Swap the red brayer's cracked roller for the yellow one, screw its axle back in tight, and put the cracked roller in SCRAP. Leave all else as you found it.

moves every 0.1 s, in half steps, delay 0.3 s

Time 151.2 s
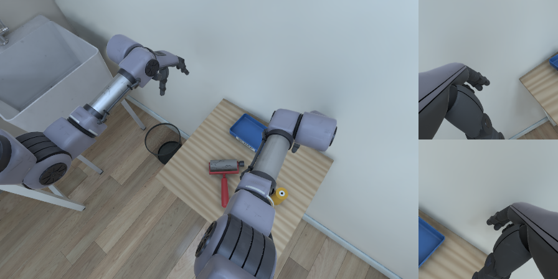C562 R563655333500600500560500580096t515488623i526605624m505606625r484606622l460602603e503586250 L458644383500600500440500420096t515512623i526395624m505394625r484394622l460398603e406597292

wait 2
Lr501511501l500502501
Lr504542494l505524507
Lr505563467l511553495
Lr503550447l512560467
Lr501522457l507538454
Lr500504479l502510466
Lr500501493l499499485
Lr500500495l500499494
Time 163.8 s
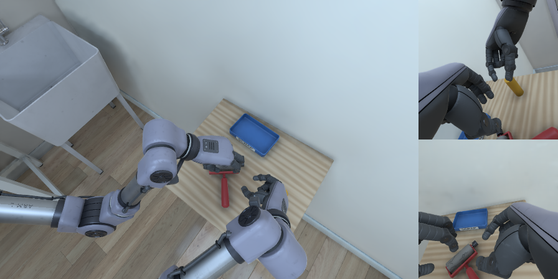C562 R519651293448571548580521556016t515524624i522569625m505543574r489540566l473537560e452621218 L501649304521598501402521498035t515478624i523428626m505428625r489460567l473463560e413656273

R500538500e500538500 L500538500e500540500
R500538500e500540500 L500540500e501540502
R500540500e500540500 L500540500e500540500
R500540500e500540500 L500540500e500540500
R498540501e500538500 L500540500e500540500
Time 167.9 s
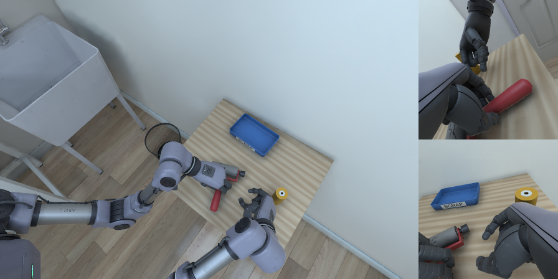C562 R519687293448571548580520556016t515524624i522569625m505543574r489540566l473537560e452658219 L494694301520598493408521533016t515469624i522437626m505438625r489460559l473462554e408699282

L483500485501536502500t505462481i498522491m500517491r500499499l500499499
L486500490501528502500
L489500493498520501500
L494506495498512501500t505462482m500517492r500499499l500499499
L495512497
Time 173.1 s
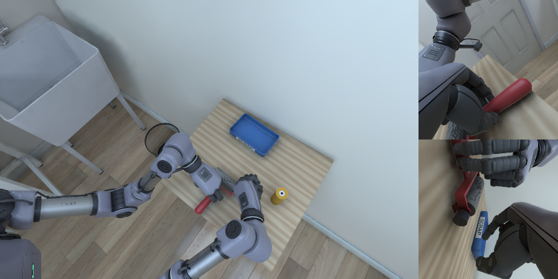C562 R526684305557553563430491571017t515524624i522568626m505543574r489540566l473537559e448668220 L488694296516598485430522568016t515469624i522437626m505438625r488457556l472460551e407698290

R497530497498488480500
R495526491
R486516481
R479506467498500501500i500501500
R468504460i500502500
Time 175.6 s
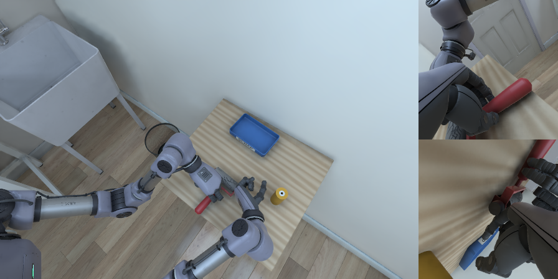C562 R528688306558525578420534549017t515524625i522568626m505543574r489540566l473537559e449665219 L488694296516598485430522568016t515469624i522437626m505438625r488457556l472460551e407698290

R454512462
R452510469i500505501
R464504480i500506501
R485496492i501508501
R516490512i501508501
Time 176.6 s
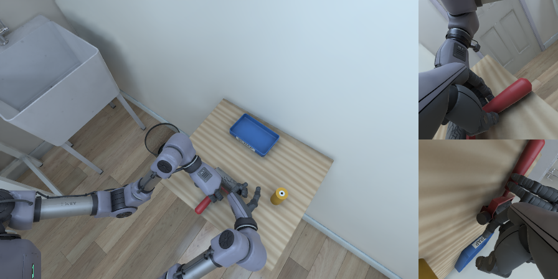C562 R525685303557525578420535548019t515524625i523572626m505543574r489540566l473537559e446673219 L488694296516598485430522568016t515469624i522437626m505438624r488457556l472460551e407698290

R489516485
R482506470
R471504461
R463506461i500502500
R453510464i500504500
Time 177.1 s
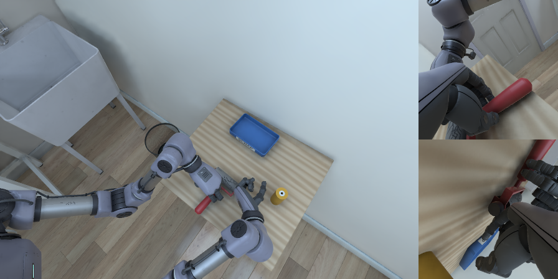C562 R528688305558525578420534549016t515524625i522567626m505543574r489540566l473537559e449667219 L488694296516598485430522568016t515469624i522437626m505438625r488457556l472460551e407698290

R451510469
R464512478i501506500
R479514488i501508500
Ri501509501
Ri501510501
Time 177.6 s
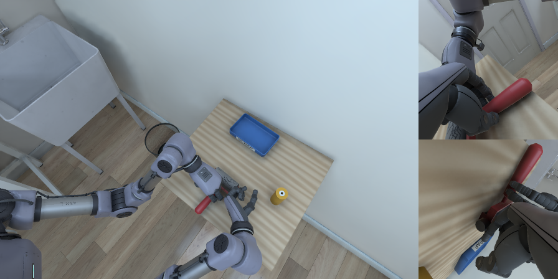C562 R518686297558525578420535549014t515524625i522564625m505543574r489540566l473537559e439685218 L488694296516598485430522568016t515469624i522437626m505438624r488457556l472460551e407698290

R492510496i501511502
R492500496497504511500i501512502
R492486496495512525500i501512502
R491472499492524547500
R494462500491538570500i500500501
R496468499487546586500i499494500
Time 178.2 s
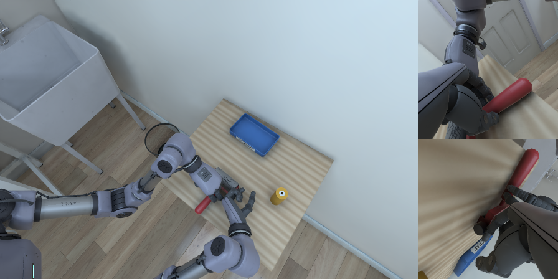C562 R518686296558528576419531550018t515524625i523571625m505543574r489540566l473537559e439684218 L488694296516598485430522568016t515469624i522437626m505438624r488457556l472460551e407698290

R495478497486552595500
R496490499488556596500i500495499
R496500501490558593500
R496508501488560590500
R499512503488562590500
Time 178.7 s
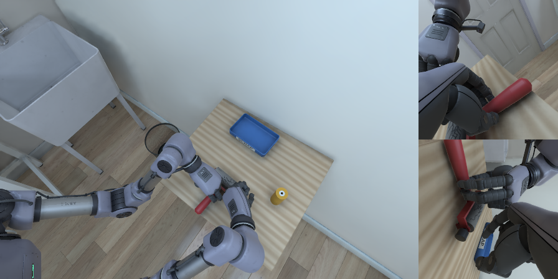C562 R517680296549569553434489575018t515524625i523571626m505543574r489540566l473537559e443675221 L488694296516598485430522568016t515469624i522437626m505438624r488457556l472460551e407698290

R501516504488564590500
R505520503488564588500
R509524501490568587500
R514528498491572585500
R512534498491570578500
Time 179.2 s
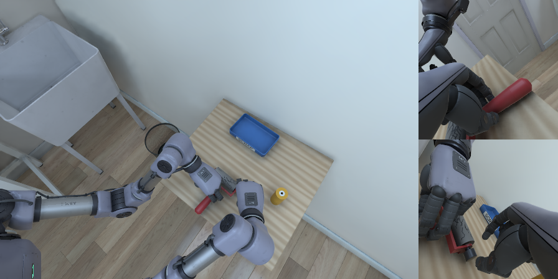C562 R515683296500595530504470595017t515524625i522569626m505543574r489540566l473537559e448664222 L488694296516598485430522568016t515469624i522437626m505438624r488457556l472460551e407698290

R508538500492566574500
R501536502492550555500
R497528503494534535500t500502500i500499500
R493518504497518518500t500505500i500496500
R494512500t500509500i499492500
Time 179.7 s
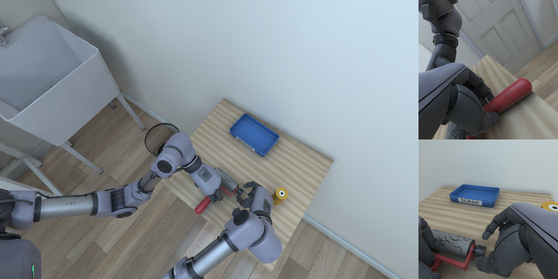C562 R516690297452578539570507571017t515524625i522569626m505543574r489540566l473537559e452653220 L488694296516598485430522568016t515469624i522437626m505438625r488457556l472460551e407698290

Rt500511500i499490500
Rt501504499i500497500
R497502499500500500500t501516494i499489495m500500498r500500498l500500499
R497504499t504531487i498475487m500500497r500500497l500500497
Rt505542479i497466479m500500497
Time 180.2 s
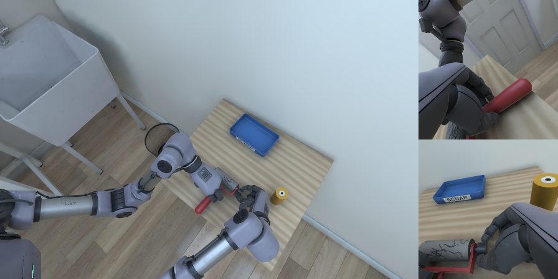C562 R516694298446571546578521559009t515528626i522562626m505543574r489540566l473537559e451653221 L488694296516598485430522568016t515469624i522437626m505438624r488457556l472460551e407698290

Rm500500497r500500497
Rt507543478i497466479m500500497r500500497l500500498
Rm500500497l500500498
Rm500500497r500500497l500500498
R499502496508500493500m500500497l500501498
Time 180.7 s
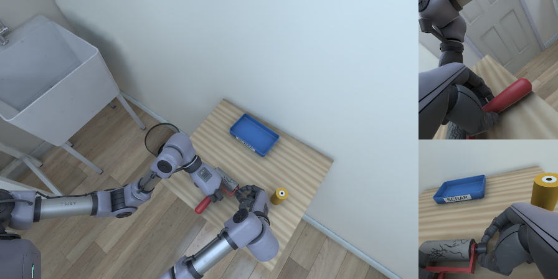C562 R515694298446571546578521559007t513530624i522559624m505544571r489540563l473537556e451653221 L488694296516598485430522568016t515469624i522437626m505438625r488457556l472460551e407698290

R499502496516500484500
R498504492528500475500m500500497r500501498l500501498
R498504492536500468500
R495506491541500464500
R495506491543500463500t509543478i497467480m500501498r500501499l500501499
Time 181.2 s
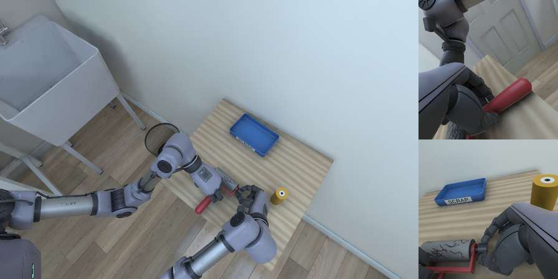C562 R515694298450571550579514559006t512530624i522559624m505544566r489540559l473538553e449664220 L488694296516598485430522568016t515469624i522437626m505438625r488457556l472460551e407698290

R498506492541500464500
R498506492536500468500
R500506494524500478500t510543478r500501499l500501499
hold
R501504497
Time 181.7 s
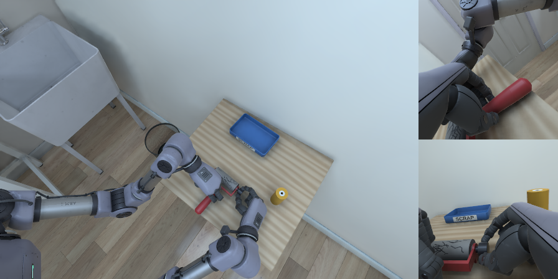C562 R515694298471561573577469556007t512530624i522559624m505544563r488542557l472539552e438688215 L488694296516598485430522568016t515469624i522437626m505438625r488457556l472460551e407698290

hold
R497502499500500500500
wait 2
R499502498
R497502499500500500500
hold
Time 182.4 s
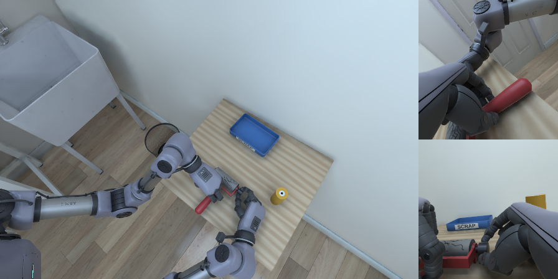C562 R515694297476555580573456552007t512530624i522559624m505545563r488543556l472540551e436693213 L488694296516598485430522568016t515469624i522437626m505438625r488457556l472460551e407698290

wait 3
Rt506526491i498480491
Rt501502500i500498500
Rt500499500i500501500
hold
Rt500500499i500500499
Rt500499500i500501500
Rt500496500i501504500
Rt501493500i501508501m500499505r500498504l500498504
Rt502494500m500499506r500499505l500499504
Rt502495500i500504501m500501507r500500506l500499504
Rt502497500i500500501m500500506r500499506l500499505
Ri500499500m500500505
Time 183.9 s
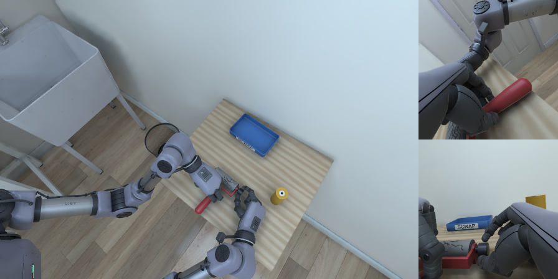C562 R515693298476555580573456552015t514525624i522567625m505544565r488542558l473539553e436693213 L488694296516598485430522568016t515469624i522437626m505438625r488457556l472460551e407698290

Rm500499504r500499503l500499503
Rt500500501l500500502
R499496496498498494500r500500501l500500501
R505486494493494479500t499501500
R511476496487486460500t499502500
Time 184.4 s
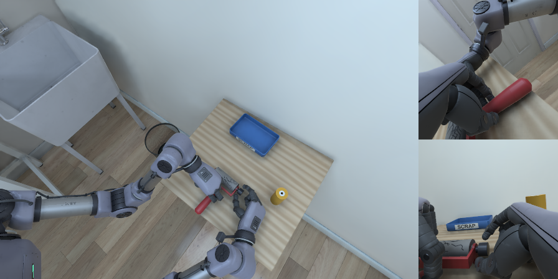C562 R515694298476555580573456552019t516522624i522568625m505544573r489540565l473538558e436693213 L488694296516598485430522568016t515469624i522437626m505438625r488457556l472460551e407698290

R511474503480478435500
R511474509475472415500t499503500
R511478515472466404500t498507499
R510486518473464402500
R507490517477462400500t500501500
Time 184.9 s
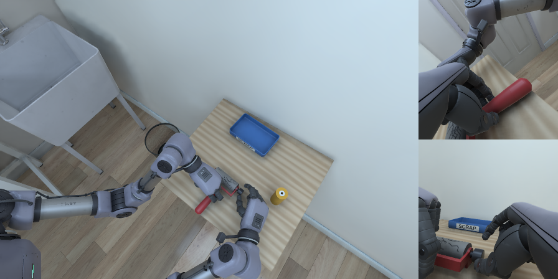C562 R518689297490571570547441566022t516519625i522568625m505543574r489540566l473538559e441685215 L488694296516598485430522568016t515469624i522437626m505438625r488457556l472460551e407698290

R507494515479460402500
R509494514480458404500
R511496513481456401500
R512496513483454400500
R512502511486454404500
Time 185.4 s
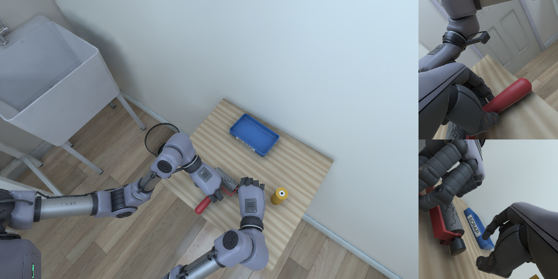C562 R523686302537572558466452581016t515524625i522568625m505543574r489540566l473538559e446674218 L488694296516598485430522568016t515469624i522437626m505438625r488457556l472460551e407698290

R513506508488454407500
R512514505489460419500
R506520500494470441500
R499526496496482468500
R494530495498492488500
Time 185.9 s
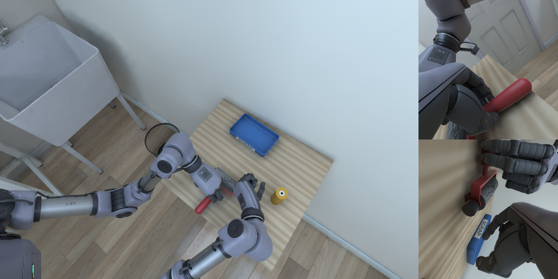C562 R528684306560536572420517558016t515524625i522568625m505543574r489540566l473538559e449665220 L488694296516598485430522568016t515469624i522437626m505438625r488457556l472460551e407698290

R491524490
R484510476500500500500
R473506462
R466506458i500502501
R460510460i500503501
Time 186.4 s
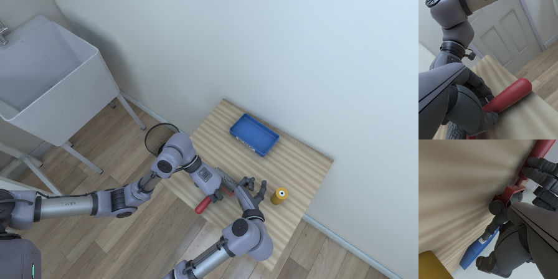C562 R528688306558525578420534549016t515524625i522567625m505543574r489540566l473538559e448669219 L488694296516598485430522568016t515469624i522437626m505438625r488457556l472460551e407698290

R455512464
R458512473i500505501
R472512486i501507501
Ri501510501
R493510498i501511501
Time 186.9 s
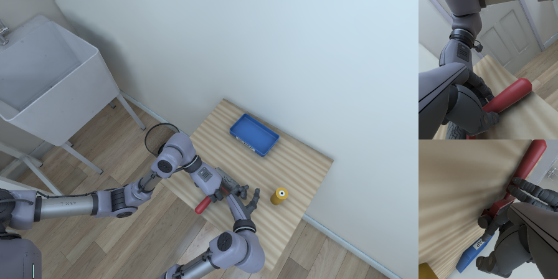C562 R521686298558524577420535549014t515524625i522564625m505543574r489540566l473538559e441683218 L488694296516598485430522568016t515469624i522437626m505438624r488457556l472460551e407698290

Ri501512501
R491506499i501513502
R491496499i501514502
R502490508i501514502
R530492522
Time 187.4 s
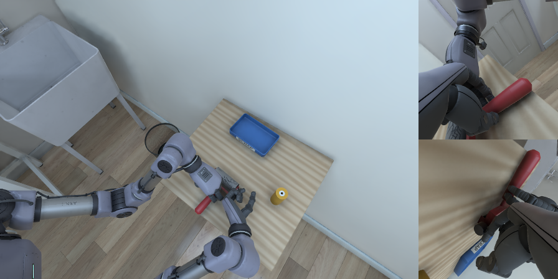C562 R518687296558524578420535549014t515524625i522564624m505543574r489540566l473538559e439685218 L488694296516598485430522568016t515469624i522437626m505438624r488457556l472460551e407698290

R549500535i500503500
R547508542i499493500
R530518537i499491499
R512524519
R499520498
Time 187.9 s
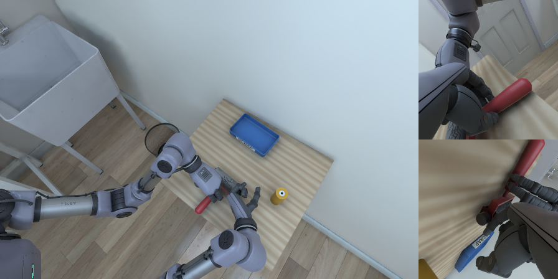C562 R524685301558525578420535548021t515524625i523578626m505543574r489540566l473538559e445676218 L488694296516598485430522568016t515469624i522437626m505438625r488457556l472460551e407698290

R486508477
R476504464
R466506460
R460508460
R455512464
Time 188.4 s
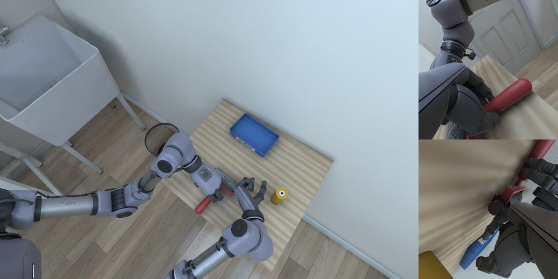C562 R528687305558525578420534549016t515524625i522568625m505543574r489540566l473538559e448668219 L488694296516598485430522568016t515469624i522437626m505438625r488457556l472460551e407698290

R456510472i500504501
R470500484
R494494500i501509502
R527490519i501507501
R546496534i500503500
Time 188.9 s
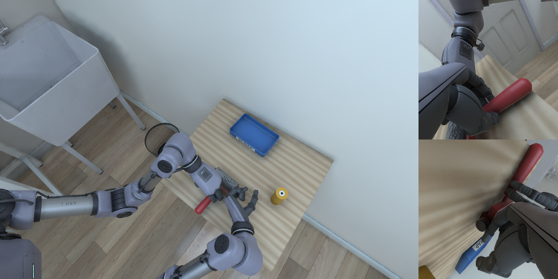C562 R520686297558525577420535549014t515524625i522563624m505543574r489540566l473538559e440684218 L488694296516598485430522568016t515469624i522437626m505438624r488457556l472460551e407698290

R544508541i500499500
R532518536i500497500
R515522520
R500520500
R485510480
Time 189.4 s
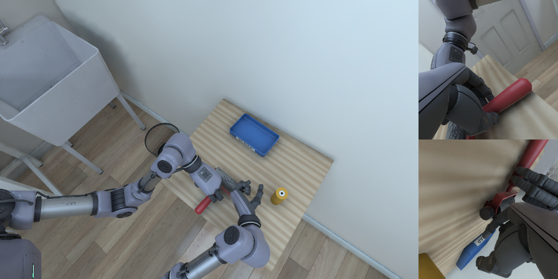C562 R526686303558525578420535549018t515524625i523572626m505543574r489540566l473538559e447672219 L488694296516598485430522568016t515469624i522437626m505438625r488457556l472460551e407698290

R477504465
R468504460i500501499
R463508461
R456512466
R454510473i500505501
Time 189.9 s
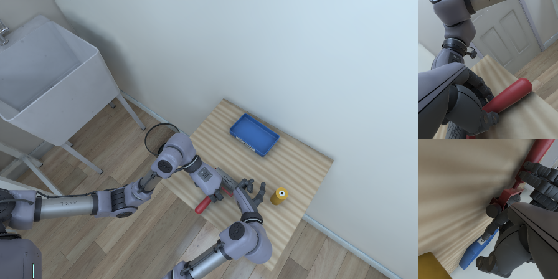C562 R527687303558525578420534549016t515524625i522568626m505543574r489540566l473538559e447672218 L488694296516598485430522568016t515469624i522437626m505438625r488457556l472460551e407698290

R467502483i501507501
R489494497i501509502
R522490518i501508501
R546496532i500503501
R548506539i500498500
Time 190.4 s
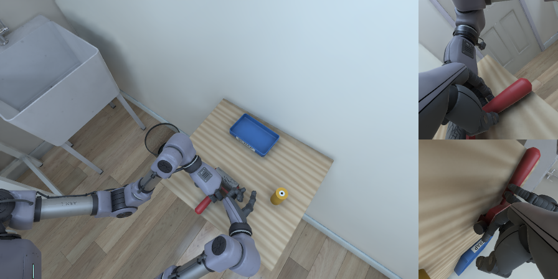C562 R518686297558525577420535549015t515524625i522565625m505543574r489540566l473538559e439685218 L488694296516598485430522568016t515469624i522437626m505438625r488457556l472460551e407698290

R535516539
R515522522
R501522502i500499500
R488514481
R479506467
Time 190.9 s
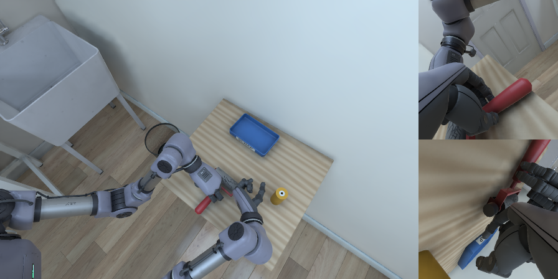C562 R528687306558525578420535549017t515524625i522570626m505543574r489540566l473538559e449665219 L488694296516598485430522568016t515469624i522437626m505438625r488457556l472460551e407698290

R468504460
R462506460i500501500
R455512464i500502500
R453510471
R467502483i500506501
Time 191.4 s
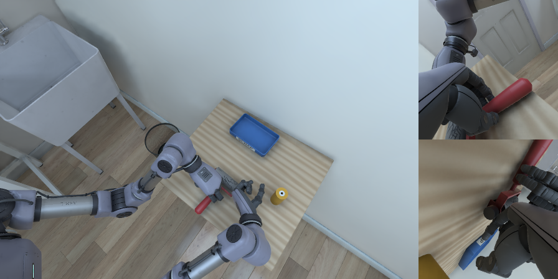C562 R526687302558525577420534549016t515524625i522567626m505543574r489540566l473538559e446675218 L488694296516598485430522568016t515469624i522437626m505438625r488457556l472460551e407698290

R486494496i501509501
R519490515i501508501
R545494530i500503500
R548504539i500499500
R535516539i500497500
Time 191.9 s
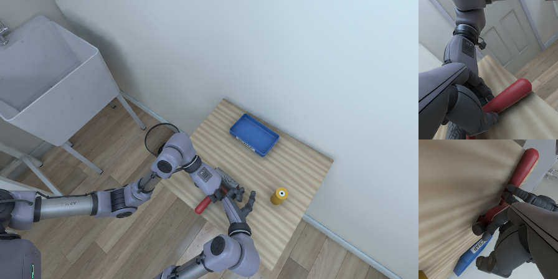C562 R519686297558525578420534549017t515524625i523570626m505543574r489540566l473538559e441682218 L488694296516598485430522568016t515469624i522437626m505438625r488457556l472460551e407698290

R519524526
R504522505
R488514483
R479506467
R469504462
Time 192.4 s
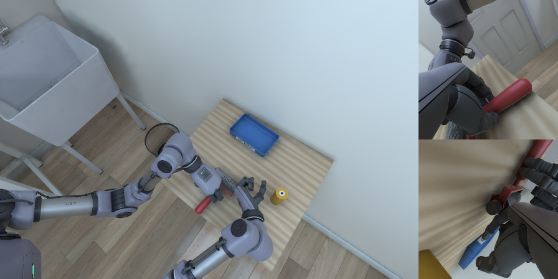C562 R528687306558525578420535549017t515524625i522569626m505543574r489540566l473538559e449665219 L488694296516598485430522568016t515469624i522437626m505438625r488457556l472460551e407698290

R463506461
R455512464i500503500
R452510469498498501500
R464502480497504509500i501507501
R481488491496510522500i501508501
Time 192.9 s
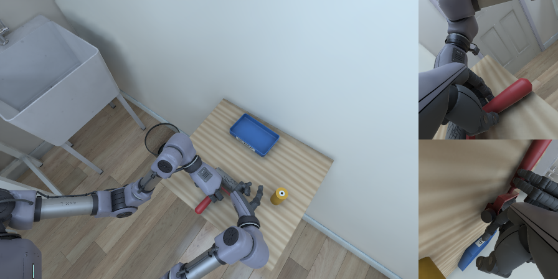C562 R524687301558525577420534549015t515524625i522566625m505543574r489540566l473538559e444678218 L488694296516598485430522568016t515469624i522437626m505438625r488457556l472460551e407698290

R491474499495522544500i501507501
R495464497494532561500i500501500
R497476497495526545500i500498500
R497494497498510520500
Ri500498500
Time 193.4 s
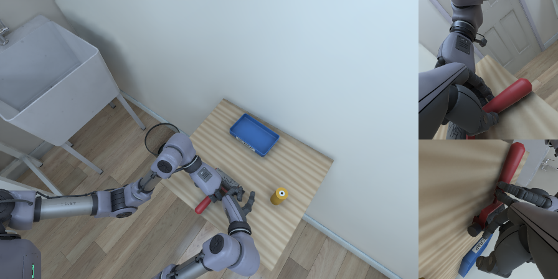C562 R517683297559541570420517558018t515524625i523572626m505543574r489540566l473538559e440681220 L488694296516598485430522568016t515469624i522437626m505438625r488457556l472460551e407698290

R497502497500500500500
R497502497499502503500
R497498497496518533500
R497496497493538569500
R499494496492552588500
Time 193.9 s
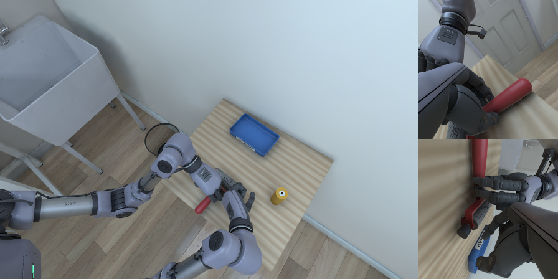C562 R517682296558550564423506564017t515524625i522569626m505543574r489540566l473538559e441680220 L488694296516598485430522568016t515469624i522437626m505438625r488457556l472460551e407698290

R501498496492554588500
R502500499495556590500
R504502501494558588500
R506506500494560588500
R506508500494560588500
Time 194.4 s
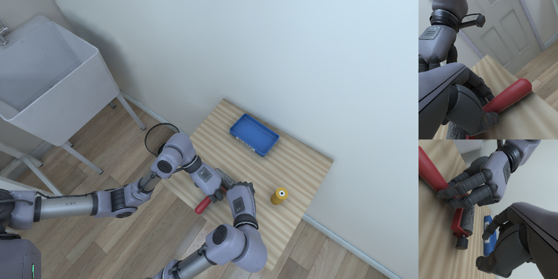C562 R517682295537582544455474585016t515524625i522569626m505543574r489540566l473538559e444673221 L488694296516598485430522568016t515469624i522437626m505438625r488457556l472460551e407698290

R506516500495562585500
R508520500497562583500
R508526498498564580500
R508528498497564578500
R504526499500552565500
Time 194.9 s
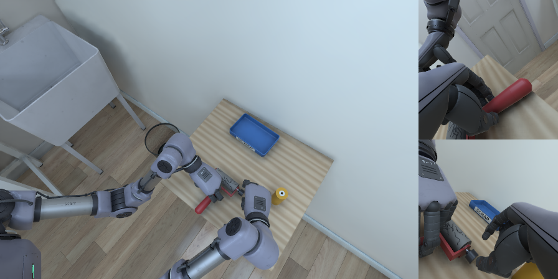C562 R517684295480591535538474589016t515524625i522569626m505543574r489540566l473538559e450663220 L488694296516598485430522568016t515469624i522437626m505438625r488457556l472460551e407698290

R501520497498538547500
R499512498499520523500
hold
hold
hold
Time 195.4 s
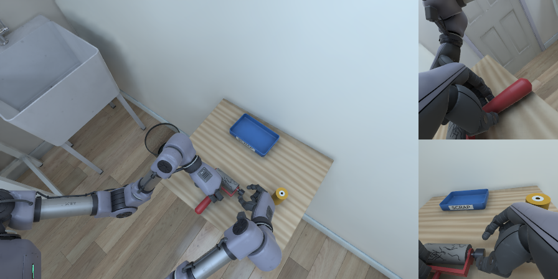C562 R518689296452571551579510561016t515524625i522569626m505543574r489540566l473538559e450663219 L488694296516598485430522568016t515469624i522437626m505438625r488457556l472460551e407698290

hold
hold
R494502495
R492504496
hold
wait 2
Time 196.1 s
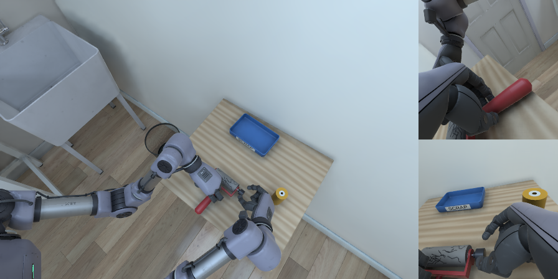C562 R518689295452571552579510560016t515524625i522569626m505543574r489540566l473538559e450664219 L488694296516598485430522568016t515469624i522437626m505438625r488457556l472460551e407698290

R494510500
R490520503500498500500
R487524506
R489522506500498500500t501503500i500498500
R492514502t500506500i499495500
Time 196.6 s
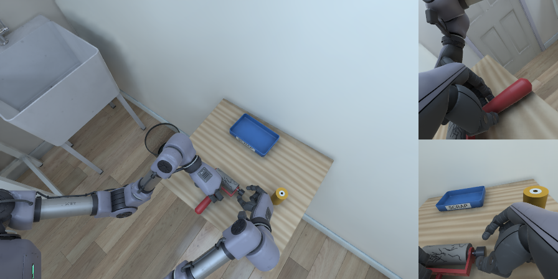C562 R517691296451571552579510560016t515524625i522569626m505543574r489540566l473538559e450665219 L488694296516598485430522568016t515469624i522437626m505438625r488457556l472460551e407698290

R496508499i499494500
Rt500505500i500494500
Rt500500499i499494500
Rt501504499i500497499
Rt501508498i499493498m500500499r500500499l500500499
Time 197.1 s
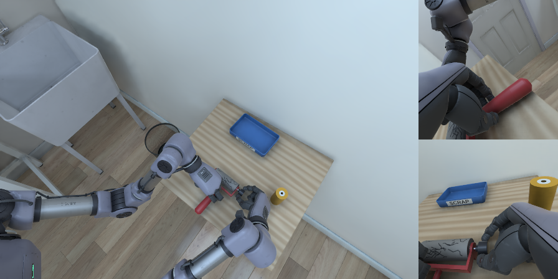C562 R516694297451571551578510561010t514528625i522563626m505543574r489540566l473538559e449666219 L488694296516598485430522568016t515469624i522437626m505438625r488457556l472460551e407698290

R497502499504498499500t501514497i499490496m500500497r500500497l500500497
R497502497508498493500i499489496
R496504495518500484500t502514496i499488496m500500497r500500497
R494504494526502477500i499489496m500500497r500500497l500500498
R494504494532500475500m500500497l500500498
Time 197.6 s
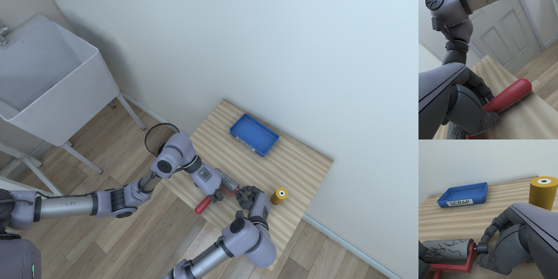C562 R516694297452570553578507562008t513529624i522561626m505543572r489540563l473538557e448668219 L488694296516598485430522568016t515469624i522437626m505438625r488457556l472460551e407698290

R494504494532500475500m500500497r500500497l500500498
R498504492524500482500t503512497i499488496m500500497l500501498
R500504492515500489500m500500497r500501497l500501498
R502502493506500494500
Rm500500497r500501498l500501498
